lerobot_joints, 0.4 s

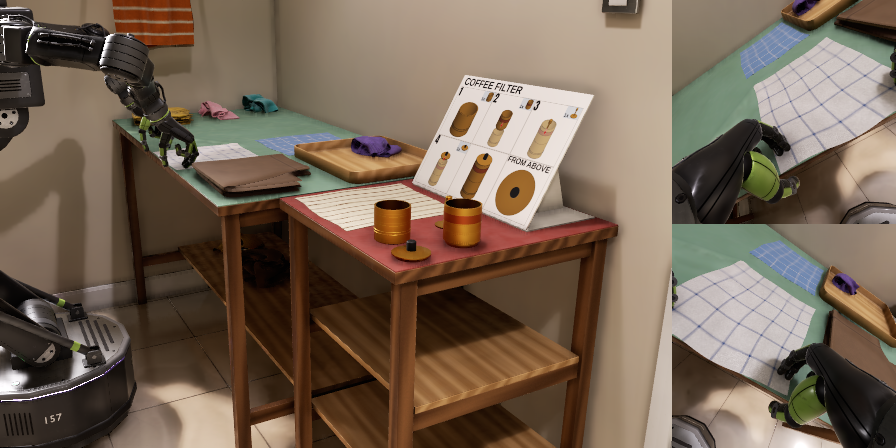R joints 85 54 -113 124 40 -58 92, 411 -164 799, -13 14 -98, 99 0 -13, 39, tips 15 20 125, 24 74 126, 6 74 125, -10 41 66, -21 39 59. L joints 85 34 -113 121 39 -68 106, 410 66 799, -12 -14 -98, -99 -1 12, 39, tips 15 -20 124, 23 -74 125, 7 -74 125, -10 -40 66, -22 -39 60. Torso joints 380. Base. Camera -59 -2050 1243, 43 84 -31, 89 -46 -1
{"right_j1.pos": 84.9, "right_j2.pos": 53.6, "right_j3.pos": -113.4, "right_j4.pos": 124.1, "right_j5.pos": 39.6, "right_j6.pos": -58.1, "right_j7.pos": 91.9, "right_grip.pos": 41, "right_thumb_x.pos": 14.6, "right_thumb_y.pos": 19.6, "right_thumb_z.pos": 124.5, "right_index_x.pos": 24.0, "right_index_y.pos": 73.9, "right_index_z.pos": 125.7, "right_middle_x.pos": 6.4, "right_middle_y.pos": 73.9, "right_middle_z.pos": 125.2, "right_ring_x.pos": -9.8, "right_ring_y.pos": 40.6, "right_ring_z.pos": 65.8, "right_little_x.pos": -21.5, "right_little_y.pos": 39.2, "right_little_z.pos": 59.4, "left_j1.pos": 84.7, "left_j2.pos": 34.2, "left_j3.pos": -112.8, "left_j4.pos": 120.7, "left_j5.pos": 39.0, "left_j6.pos": -67.5, "left_j7.pos": 106.2, "left_grip.pos": 40, "left_thumb_x.pos": 15.0, "left_thumb_y.pos": -20.3, "left_thumb_z.pos": 124.4, "left_index_x.pos": 23.3, "left_index_y.pos": -73.6, "left_index_z.pos": 125.4, "left_middle_x.pos": 6.5, "left_middle_y.pos": -74.1, "left_middle_z.pos": 125.3, "left_ring_x.pos": -10.0, "left_ring_y.pos": -40.1, "left_ring_z.pos": 66.2, "left_little_x.pos": -21.6, "left_little_y.pos": -39.1, "left_little_z.pos": 59.9, "t1.pos": 380.2, "forward.pos": 0.0, "left.pos": 0.0, "turn_left.pos": 0.0}

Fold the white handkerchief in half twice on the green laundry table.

{"right_j1.pos": 79.9, "right_j2.pos": 55.7, "right_j3.pos": -113.4, "right_j4.pos": 128.8, "right_j5.pos": 24.8, "right_j6.pos": -60.7, "right_j7.pos": 99.0, "right_grip.pos": 41, "right_thumb_x.pos": 14.6, "right_thumb_y.pos": 19.7, "right_thumb_z.pos": 124.5, "right_index_x.pos": 24.1, "right_index_y.pos": 73.8, "right_index_z.pos": 125.7, "right_middle_x.pos": 6.3, "right_middle_y.pos": 75.4, "right_middle_z.pos": 126.3, "right_ring_x.pos": -9.8, "right_ring_y.pos": 40.7, "right_ring_z.pos": 65.9, "right_little_x.pos": -21.3, "right_little_y.pos": 39.2, "right_little_z.pos": 59.4, "left_j1.pos": 81.2, "left_j2.pos": 34.3, "left_j3.pos": -114.6, "left_j4.pos": 124.9, "left_j5.pos": 26.3, "left_j6.pos": -72.5, "left_j7.pos": 111.9, "left_grip.pos": 41, "left_thumb_x.pos": 15.1, "left_thumb_y.pos": -20.1, "left_thumb_z.pos": 124.7, "left_index_x.pos": 23.8, "left_index_y.pos": -73.6, "left_index_z.pos": 126.1, "left_middle_x.pos": 6.3, "left_middle_y.pos": -75.0, "left_middle_z.pos": 126.5, "left_ring_x.pos": -10.0, "left_ring_y.pos": -40.5, "left_ring_z.pos": 65.4, "left_little_x.pos": -21.0, "left_little_y.pos": -39.4, "left_little_z.pos": 59.6, "t1.pos": 379.9, "forward.pos": -0.1, "left.pos": 0.0, "turn_left.pos": 0.0}
